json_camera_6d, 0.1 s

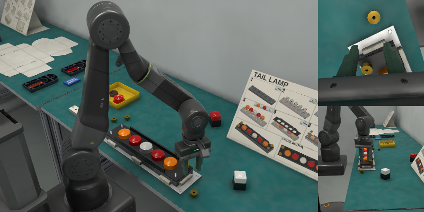R 111 215 1132, 3 83 56, -91 25 -32, 40. Base. Camera 902, -2 -83 -55
{"arm": {"position": [0.111, 0.215, 1.132], "rotation": [0.405, 0.504, -0.763, -0.914, 0.246, -0.323], "gripper": 0.040}, "base": [0.000, 0.000, 0.000]}

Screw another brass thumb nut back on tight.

{"arm": {"position": [0.116, 0.235, 1.119], "rotation": [0.789, 0.329, -0.519, -0.614, 0.450, -0.648], "gripper": 0.040}, "base": [0.000, 0.000, 0.000]}
